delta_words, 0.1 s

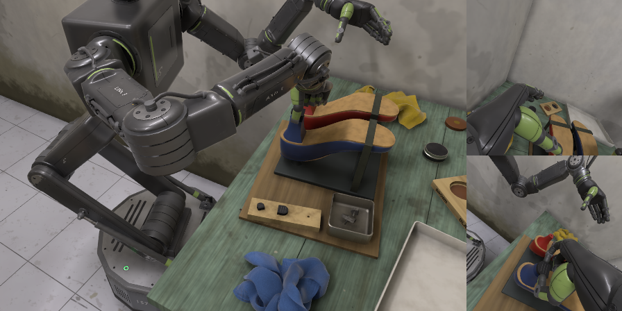R 152 509 690, -2 100 -2, 39 2 92, 14, tips 17 27 106, 20 66 108, 7 45 64, -10 43 57, -22 41 52. L 321 409 881, -2 40 -92, -99 13 8, 96, tips 15 12 123, 21 -106 124, 4 -106 125, -13 -107 122, -28 -104 102. Base. Camera 1474, 0 68 74, 100 0 0

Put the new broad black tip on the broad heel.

R left 1 down 5 tipaway 0 close 14t501521490i502478487m500500499r500499499l501501500 L right 0 tipaway 0 B500500500
